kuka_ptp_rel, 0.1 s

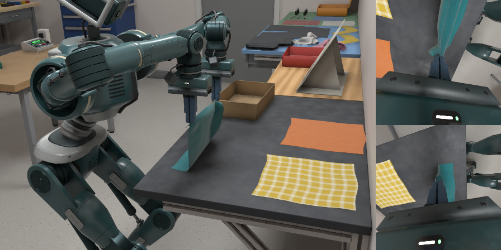R joints 117 37 -99 110 -67 90 -19, 396 -123 945, 0 -1 -100, -100 -1 0, 2. L joints 109 33 -91 108 109 -94 -14, 397 94 938, -1 0 -100, -100 0 1, 2. Torso joints 255. Base. Camera 800 -1125 1358, -35 86 -37, 93 37 -4

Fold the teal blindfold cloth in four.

R: PTP_REL {A1 -1.54, A2 -0.81, A3 -0.65, A4 -1.97, A5 -1.44, A6 -0.77, A7 -1.30}
R: GRIP(2.8)
L: PTP_REL {A1 -1.32, A2 -0.60, A3 -0.69, A4 -1.96, A5 -1.47, A6 0.67, A7 -1.56}
L: GRIP(2.8)
